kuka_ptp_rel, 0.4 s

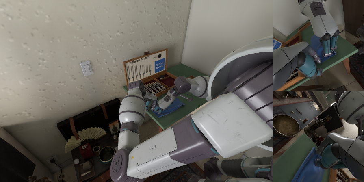R joints 41 31 -55 122 34 -68 -31, 496 41 44, 36 -9 -93, 4 100 -8, 21, tips 21 37 154, 30 78 155, 6 79 155. L joints 43 34 -38 106 66 -80 -50, 565 95 34, 2 8 -100, 2 100 8, 20, tips 21 -37 153, 30 -78 154, 6 -78 155. Torso joints 509. Base. Camera 23 537 748, 67 -41 -61, -56 -83 -5

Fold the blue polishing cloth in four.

R: PTP_REL {A1 0.09, A2 -0.40, A3 -0.21, A4 -1.39, A5 0.00, A6 0.87, A7 -0.57}
R: GRIP(20.9)
L: PTP_REL {A1 0.21, A2 -0.50, A3 -0.27, A4 -1.14, A5 -0.21, A6 0.35, A7 -0.61}
L: GRIP(20.2)
